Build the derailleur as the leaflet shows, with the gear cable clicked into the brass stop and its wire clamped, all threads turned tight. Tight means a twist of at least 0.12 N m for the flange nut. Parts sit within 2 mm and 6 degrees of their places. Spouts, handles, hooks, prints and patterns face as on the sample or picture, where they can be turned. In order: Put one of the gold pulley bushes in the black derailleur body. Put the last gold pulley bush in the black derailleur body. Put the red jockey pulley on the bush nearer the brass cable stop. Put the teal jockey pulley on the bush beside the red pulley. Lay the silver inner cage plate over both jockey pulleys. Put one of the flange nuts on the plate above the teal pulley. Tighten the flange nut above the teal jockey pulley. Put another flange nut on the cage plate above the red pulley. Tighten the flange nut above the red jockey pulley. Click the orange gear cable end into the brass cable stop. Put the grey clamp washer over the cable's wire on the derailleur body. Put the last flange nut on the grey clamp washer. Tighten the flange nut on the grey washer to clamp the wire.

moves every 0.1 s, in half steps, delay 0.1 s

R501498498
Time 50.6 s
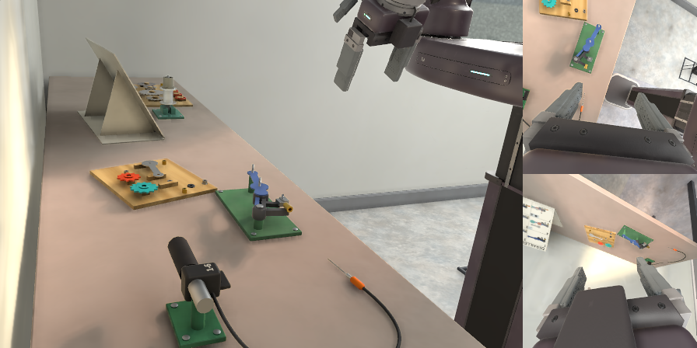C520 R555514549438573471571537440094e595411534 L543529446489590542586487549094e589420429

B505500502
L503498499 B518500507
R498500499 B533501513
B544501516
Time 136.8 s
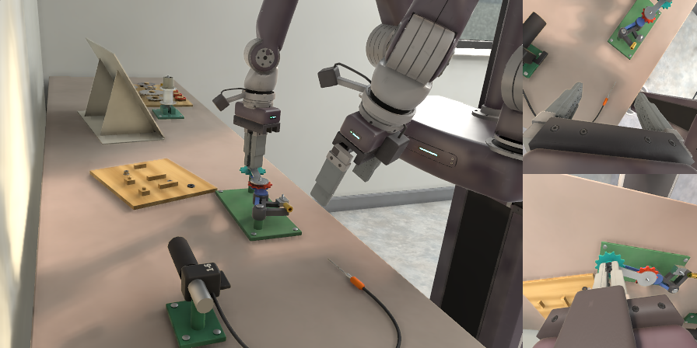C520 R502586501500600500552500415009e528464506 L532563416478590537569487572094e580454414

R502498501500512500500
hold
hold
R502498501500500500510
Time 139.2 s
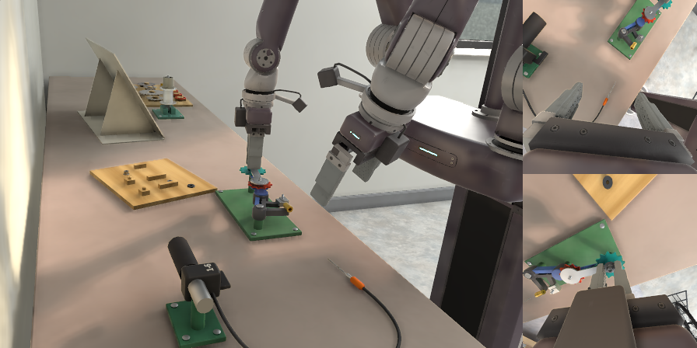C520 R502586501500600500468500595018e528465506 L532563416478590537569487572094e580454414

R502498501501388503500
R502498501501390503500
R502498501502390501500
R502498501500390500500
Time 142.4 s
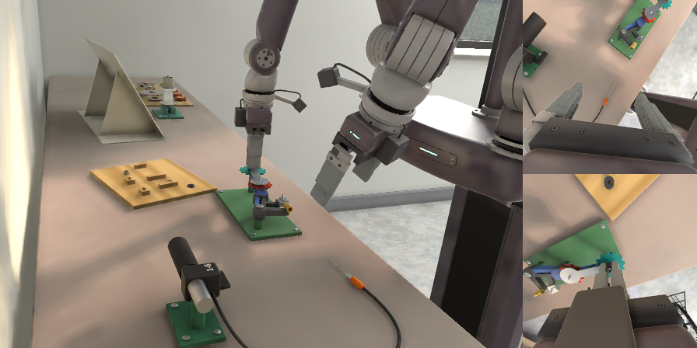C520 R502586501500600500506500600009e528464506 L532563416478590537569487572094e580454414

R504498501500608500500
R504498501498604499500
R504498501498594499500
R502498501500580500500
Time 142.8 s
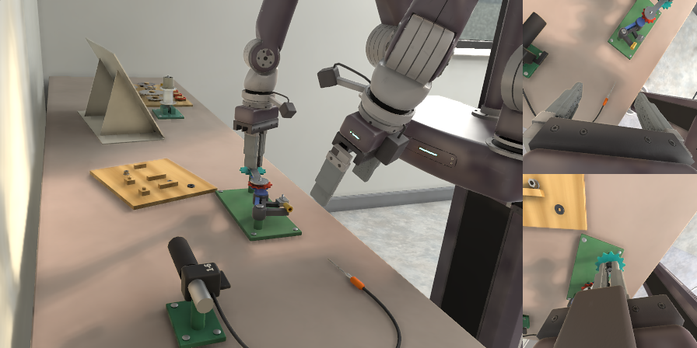C520 R502586500500600500572500570009e528464506 L532563416478590537569487572094e580454414

R502498501500568500500
R502498501500556500500
R502498501500546500500
R504498501500538500500
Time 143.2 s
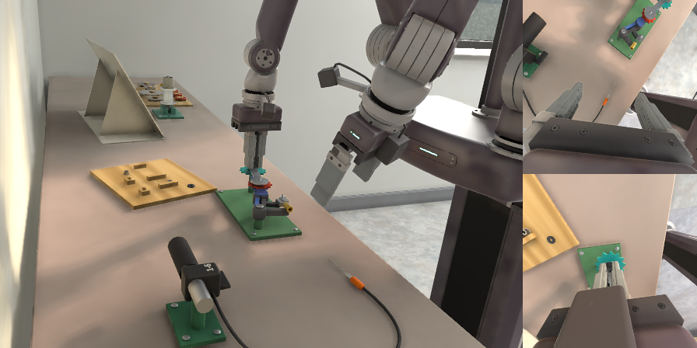C520 R502586500501600500594499535010e528464506 L532563416478590537569487572094e580454414

R504498501500534500500
R504498501500528500500
R504498501500522500500
R504498501500514500500
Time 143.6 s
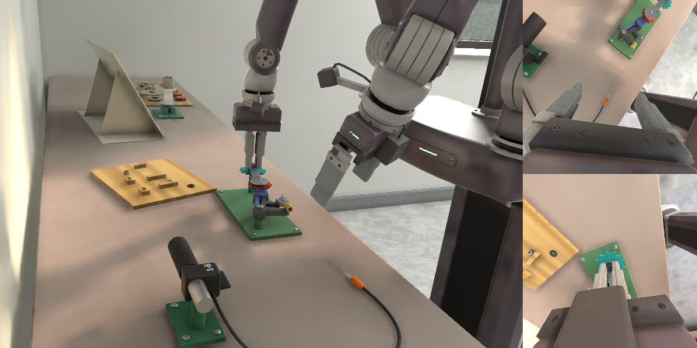C520 R502586500500600500599500515010e528464506 L532563416478590537569487572094e580454414

hold
hold
R504498501500500500510
hold
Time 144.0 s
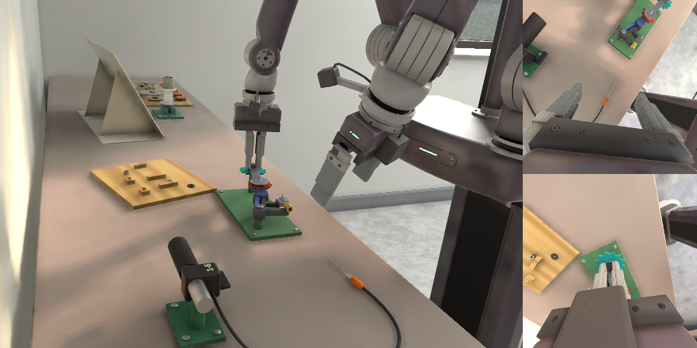C520 R502586501500600500599500512020e528464506 L532563416478590537569487572094e580454414

R500496500
R497482501
R488464502
R462448508499498502500
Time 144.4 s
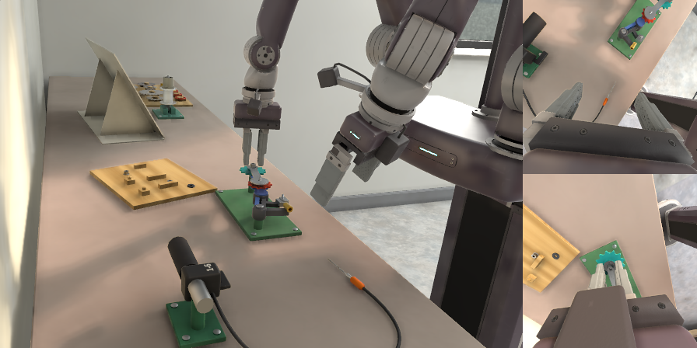C520 R501582501500600500599500512020e530462507 L532563416478590537569487571094e580454414

R432442514500490504500
R406454518501472509500
R395474520502454512500
R390490522502442516500
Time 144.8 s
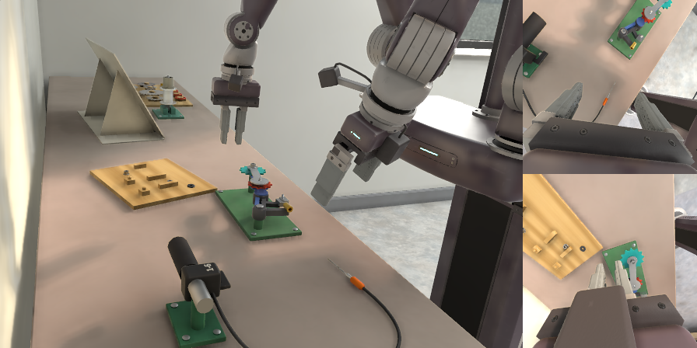C520 R483574504495600500595505530020e528461510 L532563416478590537569487572094e580454414

R388500522505436519500
R388508522510432519500
R390514522511432520500
R392522521514436519500
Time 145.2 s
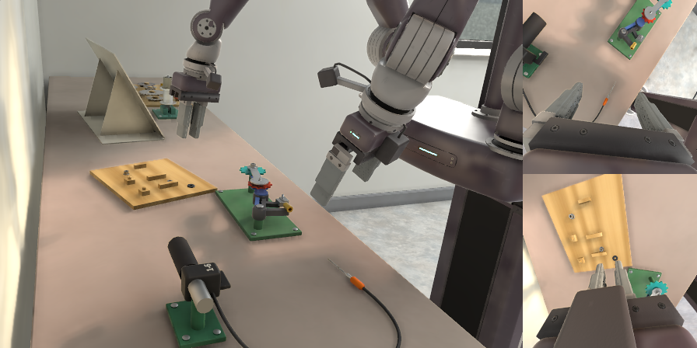C520 R460575509484599499570512571020e518469512 L532563417478590537569487572094e580454414

R393528519519440516500
R396534518524448514500
R400540518523460512500
R414546515519478507500
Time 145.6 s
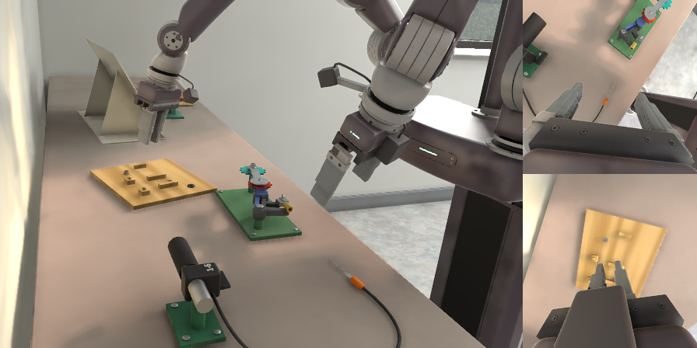C520 R438582513475597506538504592020e506483512 L532563417478590537569487572094e580453414

R435548511513492505500
R464536505
R487522501
R500510500
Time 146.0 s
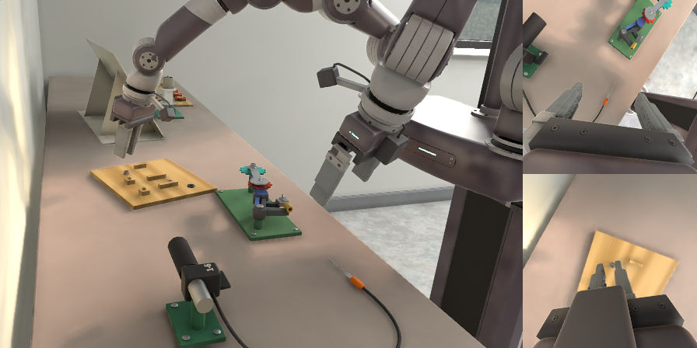C520 R428590515473596510535500594020e501494512 L532563417478590537569487572094e580453414

R503504499
hold
hold
hold
